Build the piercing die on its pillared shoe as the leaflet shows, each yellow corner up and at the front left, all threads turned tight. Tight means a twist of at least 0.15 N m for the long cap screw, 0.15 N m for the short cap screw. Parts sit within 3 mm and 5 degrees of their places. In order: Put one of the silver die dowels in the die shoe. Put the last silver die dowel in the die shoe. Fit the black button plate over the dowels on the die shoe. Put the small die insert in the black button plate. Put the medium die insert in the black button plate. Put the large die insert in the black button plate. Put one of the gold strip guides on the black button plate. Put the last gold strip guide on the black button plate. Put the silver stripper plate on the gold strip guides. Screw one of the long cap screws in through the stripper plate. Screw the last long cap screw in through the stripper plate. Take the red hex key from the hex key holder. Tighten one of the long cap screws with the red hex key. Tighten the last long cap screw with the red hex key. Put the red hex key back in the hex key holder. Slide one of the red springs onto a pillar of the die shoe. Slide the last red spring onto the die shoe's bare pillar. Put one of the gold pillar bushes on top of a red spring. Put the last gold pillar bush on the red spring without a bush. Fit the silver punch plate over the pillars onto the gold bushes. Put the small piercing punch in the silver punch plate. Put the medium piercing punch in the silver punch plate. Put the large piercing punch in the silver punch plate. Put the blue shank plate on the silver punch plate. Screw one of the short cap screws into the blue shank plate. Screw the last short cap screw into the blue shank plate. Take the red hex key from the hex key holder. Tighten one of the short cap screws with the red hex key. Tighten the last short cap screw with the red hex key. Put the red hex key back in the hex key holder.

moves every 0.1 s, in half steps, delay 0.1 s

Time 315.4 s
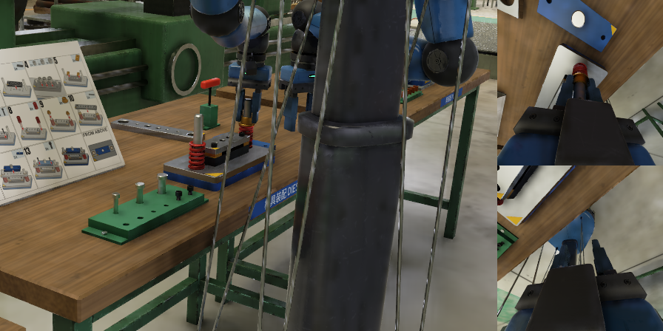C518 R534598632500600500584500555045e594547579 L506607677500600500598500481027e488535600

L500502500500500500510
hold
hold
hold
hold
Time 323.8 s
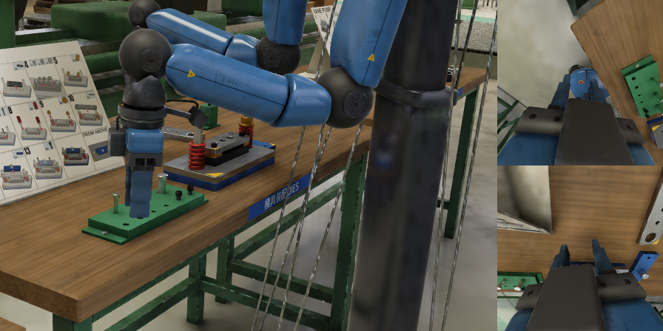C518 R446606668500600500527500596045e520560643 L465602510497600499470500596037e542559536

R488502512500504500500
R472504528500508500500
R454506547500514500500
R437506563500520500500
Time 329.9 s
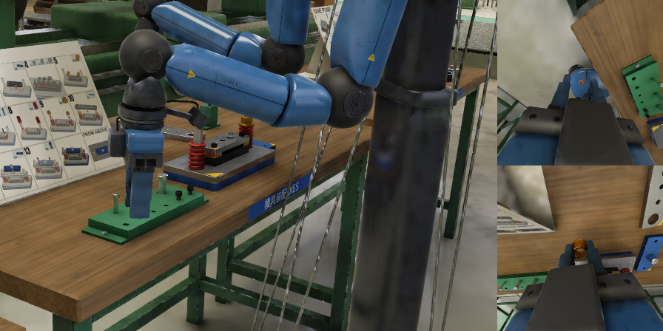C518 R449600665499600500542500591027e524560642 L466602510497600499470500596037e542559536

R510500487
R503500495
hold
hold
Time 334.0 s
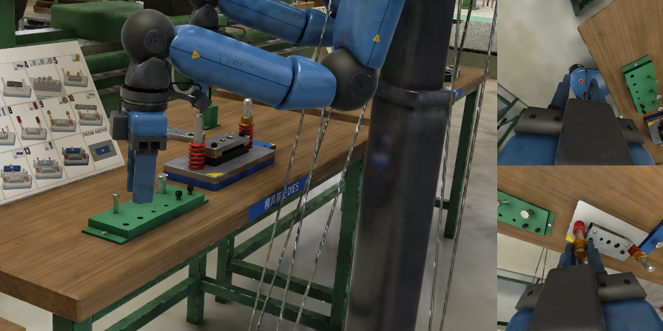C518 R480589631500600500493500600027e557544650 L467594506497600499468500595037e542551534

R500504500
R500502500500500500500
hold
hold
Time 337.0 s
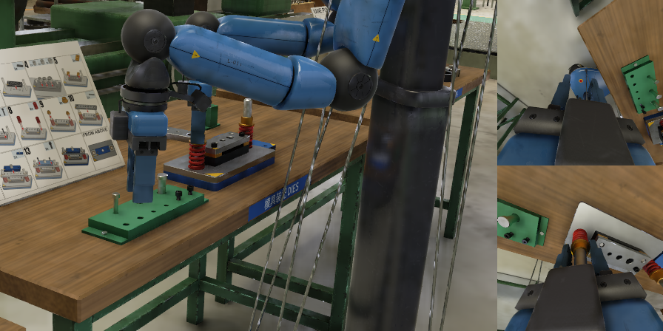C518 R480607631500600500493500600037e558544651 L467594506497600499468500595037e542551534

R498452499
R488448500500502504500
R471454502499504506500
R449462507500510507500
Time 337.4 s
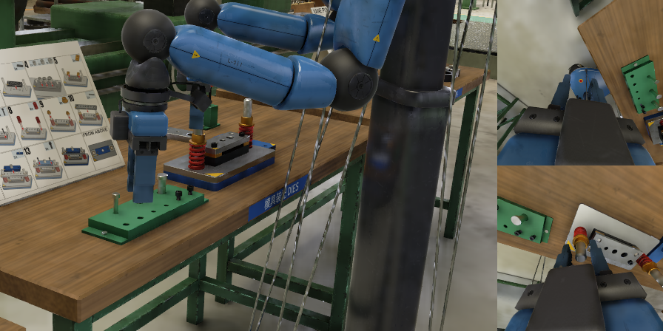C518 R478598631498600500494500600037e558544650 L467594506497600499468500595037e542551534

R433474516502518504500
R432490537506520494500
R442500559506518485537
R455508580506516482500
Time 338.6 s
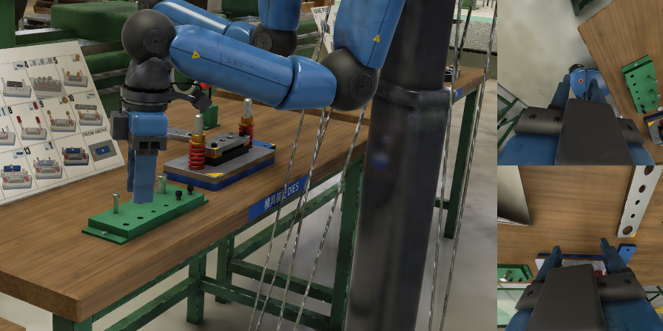C518 R454602683508600498527500596074e518553642 L467594506497600499468500595037e542551534

R486530615501512505500
R485534612503510506500
R486540606503510506500
R488546588504510505500
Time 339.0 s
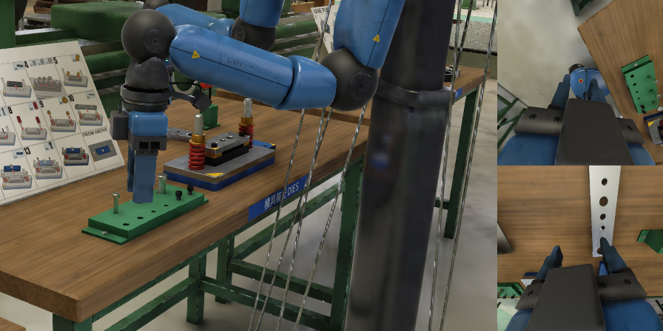C518 R450610708503600497535501594074e507551652 L467594506497600499468500595037e542551534

R490550568504508505500
R493548543504504505500
R497540521
R498528508
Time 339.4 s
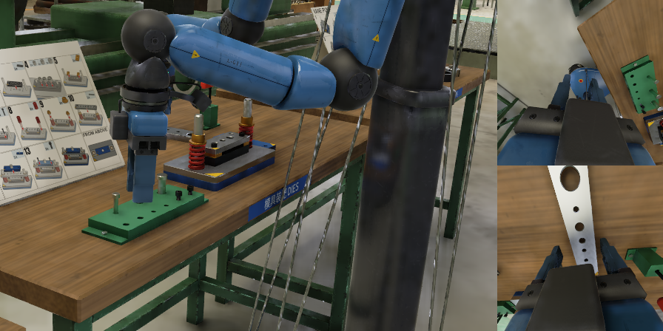C518 R448620721500600499540501592074e500549662 L467594507497600499468500595037e542551534

R501516503
R500506500502500501500
hold
hold
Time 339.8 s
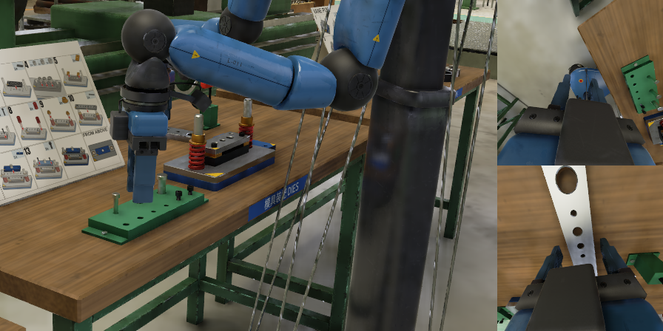C518 R448623722500600500540500592074e500548663 L467594506497600499468500595037e542551534

hold
R501516498
R503532499
R503534499
R500526500
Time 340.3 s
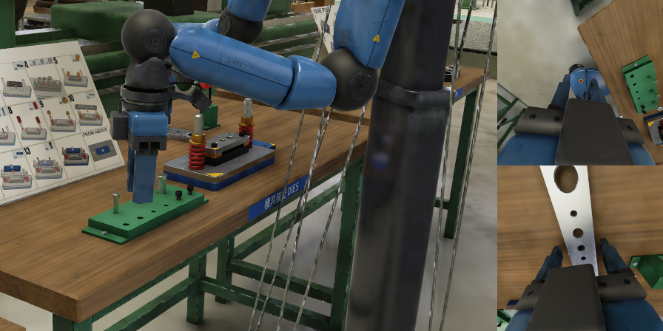C518 R448626722500600500540500592074e499548664 L467594506497600499468500595037e542551534

R500514500
hold
R500500500
R501500498500500500460
R500500500500500500460
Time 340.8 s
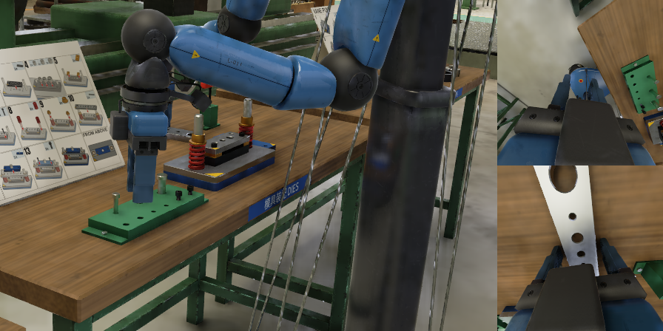C518 R448630722500600500540500592074e499547665 L467594506497600499468500595037e542551534

R500500500500500500460
R500500500500500500460
R501500498500500500460
R500500500500500500490
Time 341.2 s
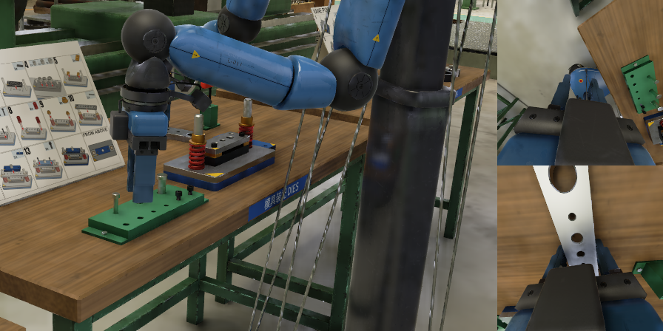C518 R448630722500600500540500592056e499547665 L467594506497600499468500595037e542551534

R500500500500500500490
R500500500500500500490
hold
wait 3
R500488500
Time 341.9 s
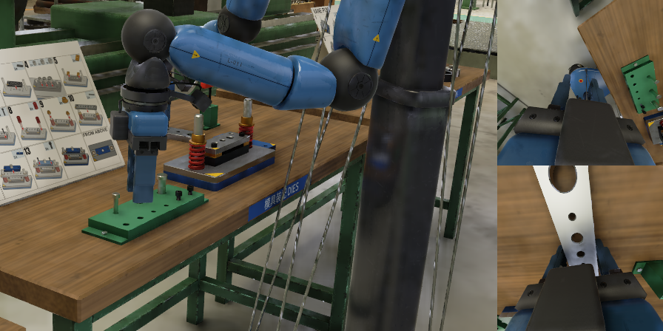C518 R448630722500600500540500592056e499547665 L467594506497600499468500595037e542551534

R501474498
R499448490502502501500
R499426478502504501500
R501418452502510501500
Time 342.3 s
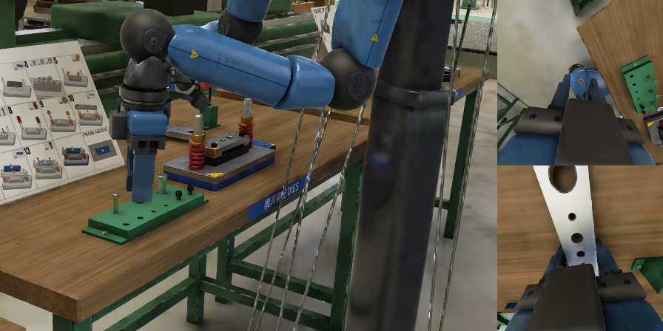C518 R448627721500600500541500591056e500549662 L466594507497600499468500595037e542551534

R501428427503516502500
R500446405502522504500
R501456392501524503500
R500458386501524503500
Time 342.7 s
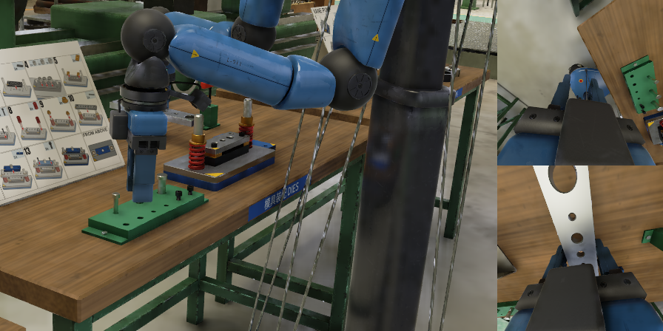C518 R449613706499600502552499586056e508552651 L467594507497600499468500595037e542551534

R500460386501524503500
R501462384501526503500
R502462383501526503500
R502460383498524503500
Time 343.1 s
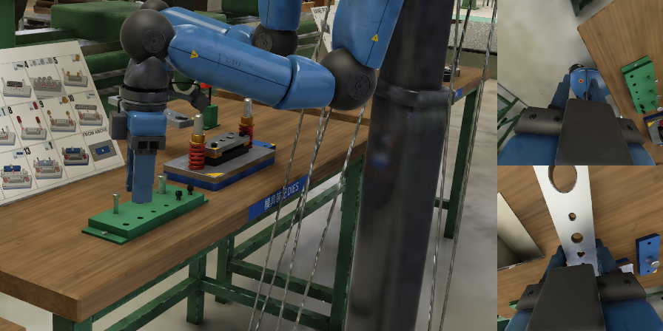C518 R448607681498600503568499573056e520553640 L466594507497600499468500595037e542551534

R499460383497524505500
R499462383498524503500
R499462383498522503500
R497462382495520504500
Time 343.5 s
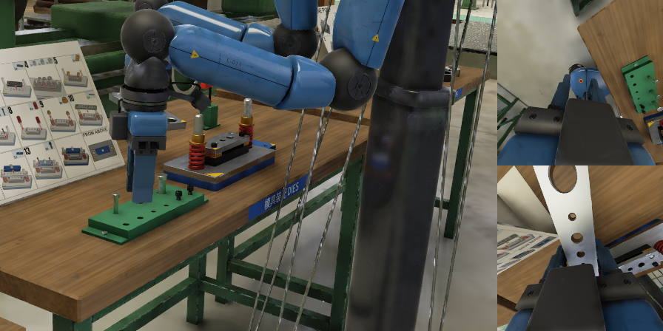C518 R449600656496600504581501558056e529553639 L467594507497600499468500595037e542551534

R497464380494518503500
R497464380494514503500
R494464380494510503500
R491464381494508503500
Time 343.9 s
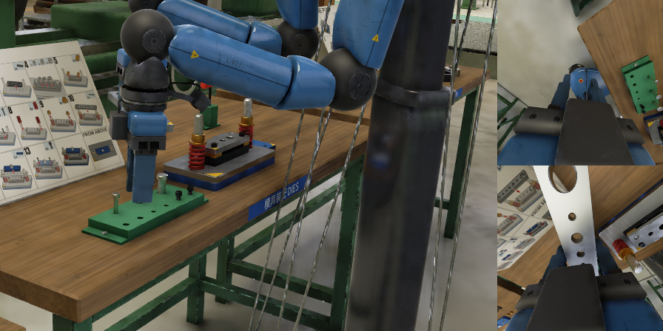C518 R448594630494600502589504546056e529553643 L466594507497600499468500595037e542551534

R491464381495508501500
R492464379493508500500
R489464380493506500500
R492468388494504499500
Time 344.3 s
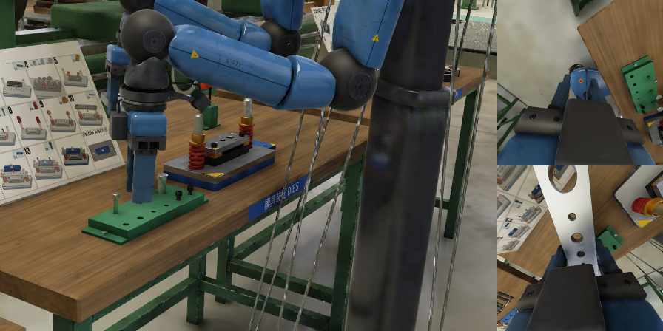C518 R446589604493600499592507539056e518553640 L466594506497600499468500595037e542551534

R493470401496504500500
R495474423496504500500
R496480444
R499484467497502501500
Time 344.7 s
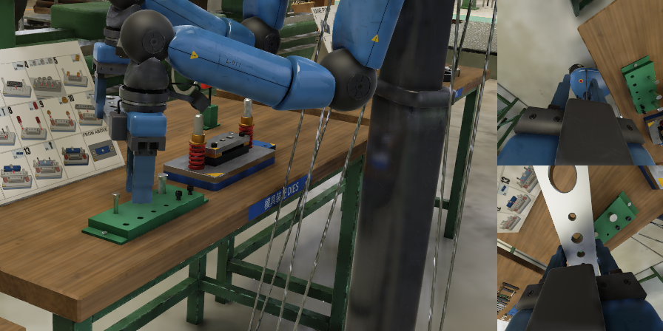C518 R445585583494600496593507535056e508552632 L466595506497600499468500595037e542551534

R500486481
hold
hold
hold
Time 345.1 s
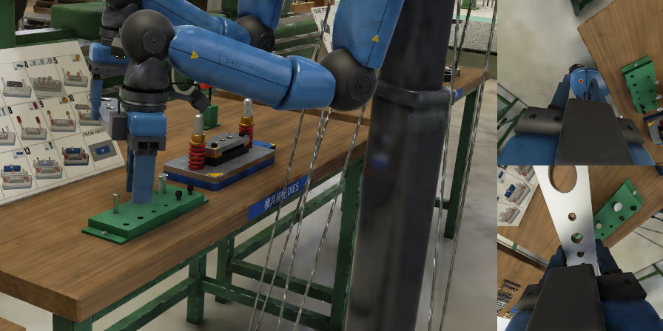C518 R444585578494600495594507534056e506551630 L466594506497600499468500595037e542551534

hold
hold
R503488502
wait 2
R503488499
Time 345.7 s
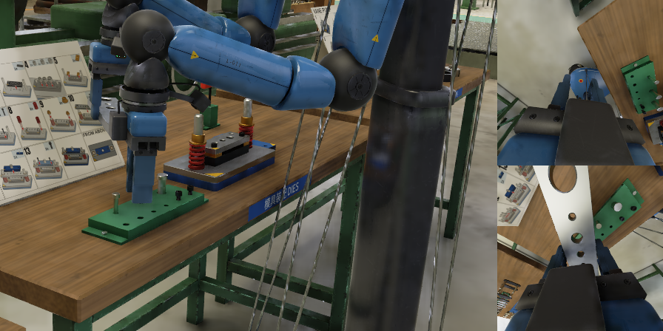C518 R444585578494600495594507534056e506551630 L466594506497600499468500595037e542551534

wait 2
B495498493
B485494481
B475489468
B466485457
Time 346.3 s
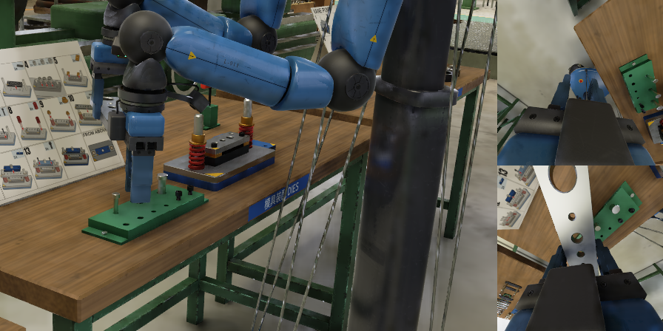C518 R445585582495600496595506532056e509551633 L465595510497600500470500596037e543551537

B458482447
B452480439
R507486504499500502500 B448479434
R505488499 B446479431
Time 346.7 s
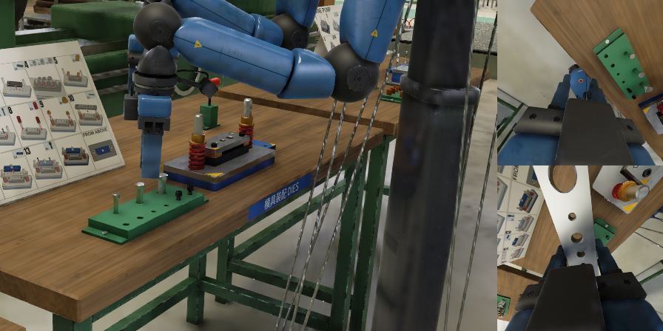C518 R459585614494600496598507516056e529551653 L467595540497600499486500599037e547551553

B446480431
B448481434
B453482440
B459483448
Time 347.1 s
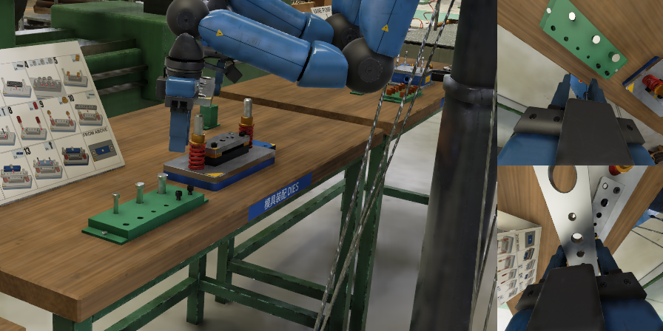C518 R484585651493600498600507495056e561551675 L477594576497600500507500600037e557551573

B467486457
B477490469
B487494482
hold
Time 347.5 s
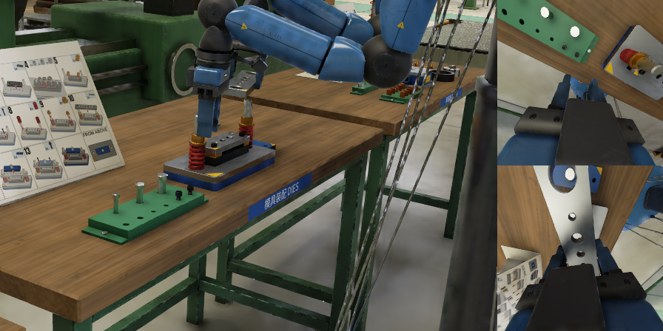C518 R505584672492600498598508482056e583551685 L487594599496600500520501598037e566551584

hold
hold
hold
R506488501
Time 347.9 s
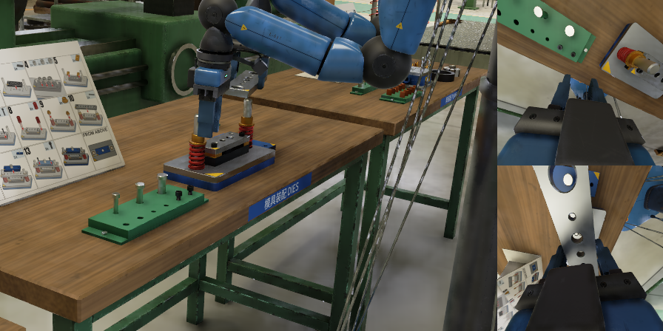C518 R504585672493600499598507481056e584551685 L487595600497600501521500598037e567551585

hold
hold
hold
hold
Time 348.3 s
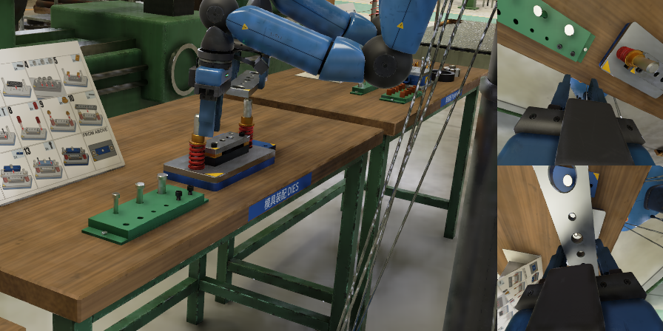C518 R505584673492600499598507481056e585551686 L488594600496600501521500598037e567551585

R491486483500508500500
R483482467499516497500
R472480449499524495500
R463486436499530495500
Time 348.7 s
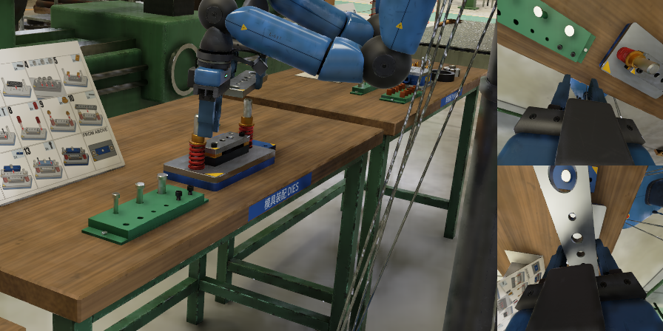C518 R503584669494600499597506475056e581551684 L487595600497600501521500598037e567551585

R461496435499530495500
R466508443500526493500
R478516462500516496500
R491518481501508498500
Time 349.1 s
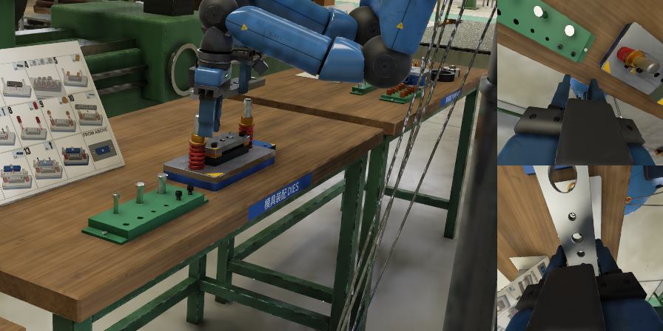C518 R495586656499600500588501453056e570547679 L487595600497600501521500598037e567551585

R500512496
R504500500
R504494500
hold
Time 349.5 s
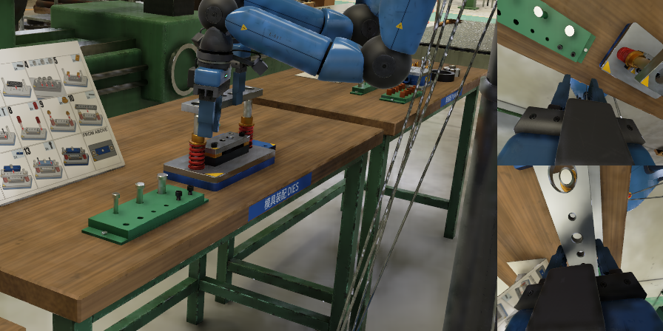C518 R493591653500600500587500450056e568546677 L487595600497600501521500598037e567551585

R501490498
hold
hold
hold
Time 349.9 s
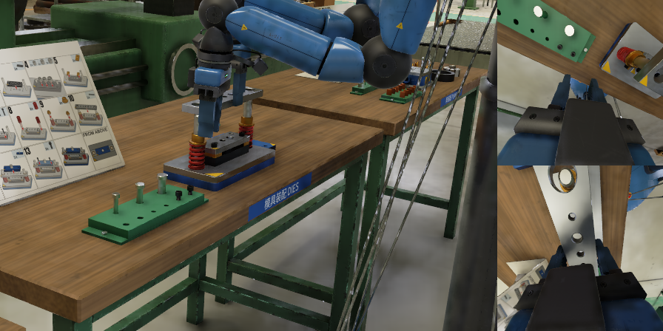C518 R493591653500600500587500450056e568546677 L487595600497600501521500598037e567551585

hold
hold
hold
R503490499
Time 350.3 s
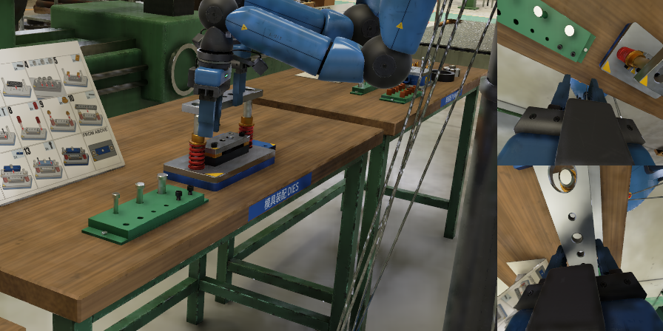C518 R493591653500600500587500450056e568546677 L487594600497600501521500598037e567551585

R503490502
hold
R503488499
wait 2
R502492501
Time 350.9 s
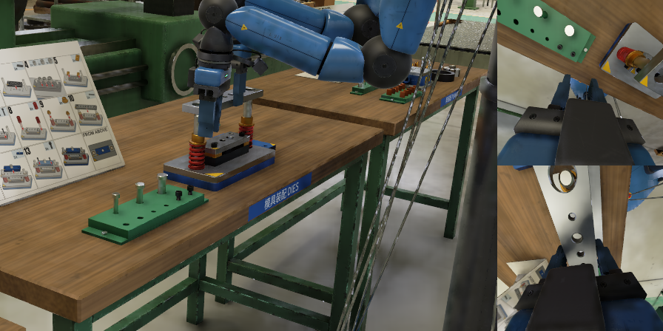C518 R493591654500600500587500450056e569546678 L487595600497600501521500598037e567551585

R503498502
R503504502501500498500
R504508500
R503512499
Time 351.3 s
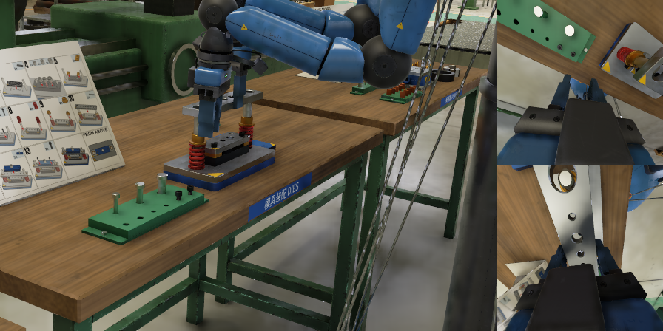C518 R494593654501600501587500450056e569546678 L487595600497600501521500598037e567551585

R503516499
R503520499
R503522499
R503522499
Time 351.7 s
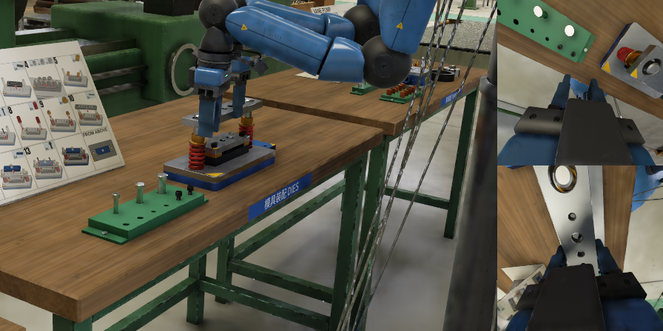C518 R494599654501600501587499450056e569547678 L487595600497600501521500598037e567551585

R503520499
R503516499
R502512501
R502502501
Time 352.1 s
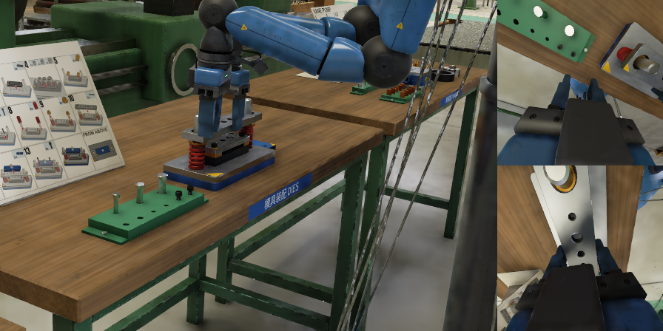C518 R494606654501600501587499450056e570547678 L487595600497600501521500598037e567551585

hold
hold
R503492499
R503502499500500500510
R503502499500500500509
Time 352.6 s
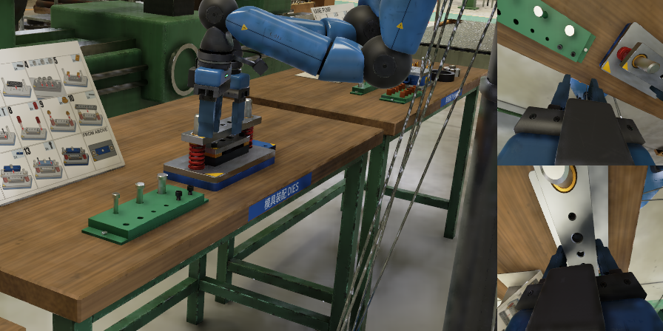C518 R494607654500600500587500450056e570547678 L487594600497600501521500598037e567551585

hold
hold
hold
hold
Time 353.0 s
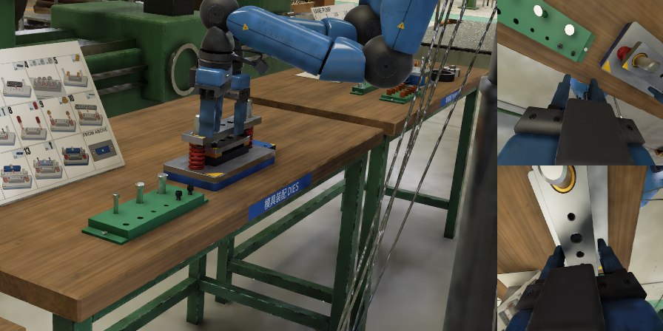C518 R494607654500600500587500450065e570547678 L487594600496600501521500598037e567551585

hold
hold
hold
hold
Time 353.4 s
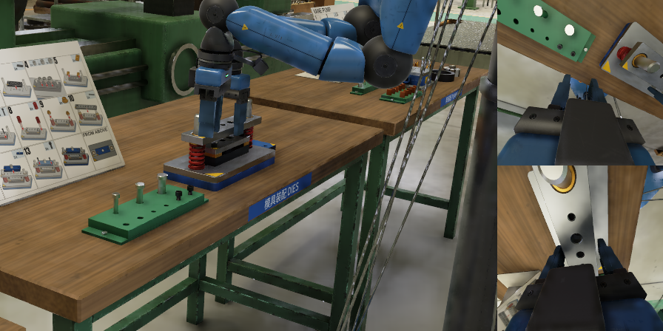C518 R494608654500600500587500450065e570547678 L487594600497600501521500598037e567551585

hold
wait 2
R497500501
hold
hold
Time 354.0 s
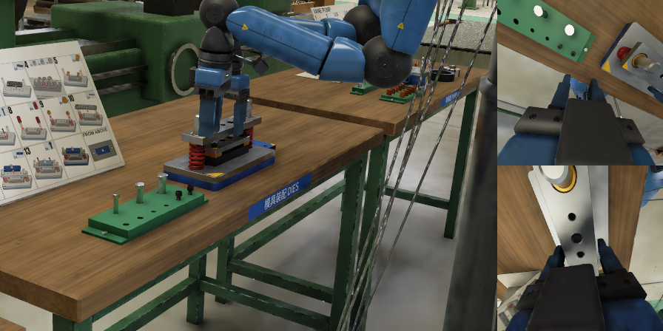C518 R493608654500600500587500450065e570547678 L487594600497600501521500598037e567551585

hold
R500482500 L488502488500498500489
R502462501 L475504476500494500500
R505452508500498500500 L456506460500490500500
R512452519501494498500 L441508447499488497500
